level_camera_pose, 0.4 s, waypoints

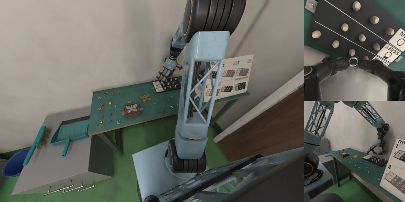R 139 559 751, -12 99 2, -70 -7 -71, 14, tips 0 -22 158, 30 111 168, 0 16 161, -30 110 168. Camera 624, 0 77 64, 100 0 0
R535640438488599502430493429014t500500500i500500500m500500500r500500500

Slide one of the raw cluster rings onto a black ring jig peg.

R534645438488599502430493429010t500502499i500504497m500497499r500504497
